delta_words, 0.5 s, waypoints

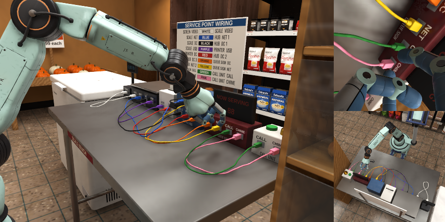R 154 267 771, 53 77 35, 64 -64 44, 31, tips 0 28 102, 18 10 146, -18 10 146. Base. Camera 1153, 0 28 96, 100 -1 0

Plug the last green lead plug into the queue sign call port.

R left 55 up 48 near 40 tipaway 0 close 1i500500499m500499499 B500500500
